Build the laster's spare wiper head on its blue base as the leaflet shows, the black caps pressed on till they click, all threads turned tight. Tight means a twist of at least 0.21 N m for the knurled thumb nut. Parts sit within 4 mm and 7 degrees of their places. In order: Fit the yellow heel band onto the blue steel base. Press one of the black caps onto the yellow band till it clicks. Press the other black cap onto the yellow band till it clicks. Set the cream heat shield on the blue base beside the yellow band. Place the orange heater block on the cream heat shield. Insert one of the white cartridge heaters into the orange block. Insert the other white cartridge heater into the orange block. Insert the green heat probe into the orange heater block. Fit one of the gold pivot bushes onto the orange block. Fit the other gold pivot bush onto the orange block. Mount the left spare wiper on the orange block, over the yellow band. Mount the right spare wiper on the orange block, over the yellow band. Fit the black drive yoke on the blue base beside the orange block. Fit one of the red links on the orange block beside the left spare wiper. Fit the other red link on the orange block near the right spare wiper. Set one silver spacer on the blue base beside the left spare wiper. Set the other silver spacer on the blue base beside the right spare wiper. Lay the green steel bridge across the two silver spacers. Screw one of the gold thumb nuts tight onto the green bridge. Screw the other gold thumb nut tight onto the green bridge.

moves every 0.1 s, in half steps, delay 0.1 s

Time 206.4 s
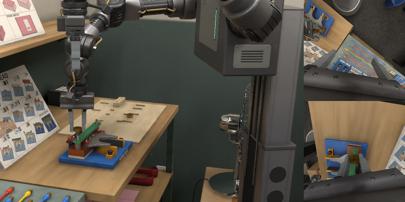C517 R441639623500600500401500490028e464541673 L452566552500600500517500401110e509485529

hold
hold
R500502500
R501506503
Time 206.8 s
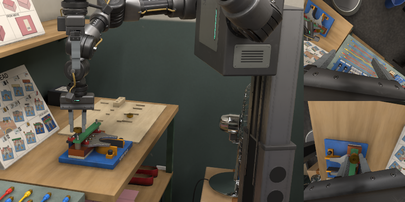C517 R441639623499600500401499490028e464541673 L452566551500600500517500401110e509485529

R502510501501500498500
R500512500
R501510498
R500510500
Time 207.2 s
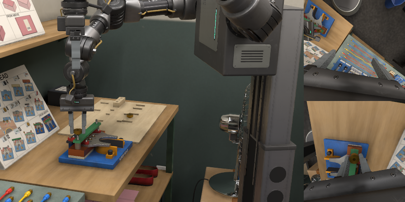C517 R441641623500600500401500490028e465543672 L452566552500600500517500401110e509485529

R499510502
R500512500
R500510500
R502510501
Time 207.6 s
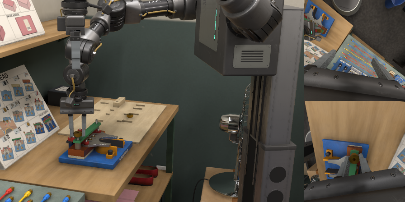C517 R441643623500600501401500490028e465544671 L452566552500600500517500401110e509485529

hold
R500504500
hold
hold
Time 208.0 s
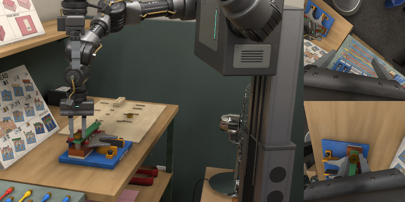C517 R441645623500600501401500490028e465545671 L452566552500600500517500401110e509485529

hold
R502502501500546500500
R500502500500592500500
R500502500500616500500
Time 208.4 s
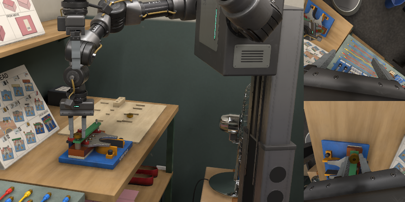C517 R441645623500600500400500499028e465546671 L452566552500600500517500401110e509485529

R500502500500618500500
R500502500500622500500
R499502502500622500500e502516508
R499502502500622500500e500504504
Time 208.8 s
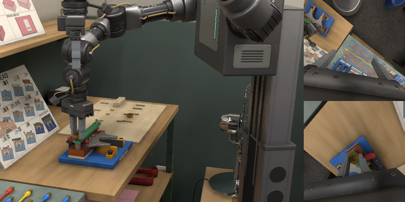C517 R441645623500600500429500571027e465551673 L452566552500600500517500401110e509485529

R499502502500622500500e499500502
R499500502500622500500e499500502
R499500502500620500500e498498499
R499500502500620500500
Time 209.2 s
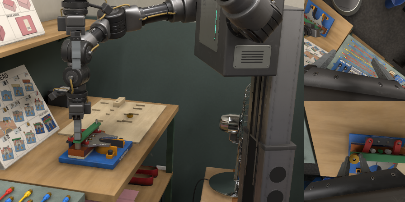C517 R441645623500600500504500600027e465552673 L452566551500600500517500401110e510485529

R498500503500618500500e499504502
R500500504500620500500e499498502
R500500504500620500500e497494498
R500500504500620500500e497498501
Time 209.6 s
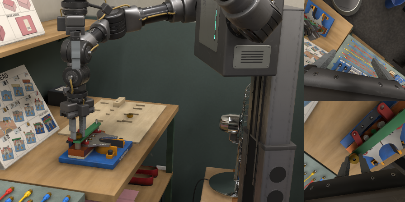C517 R441645623500600500575500566027e465552673 L452566551500600500517500401110e510485529

R500500504500620500500e499500502
R500500504501620498500e501498498
R500500504501620498500
R501500506501620498500e498504499
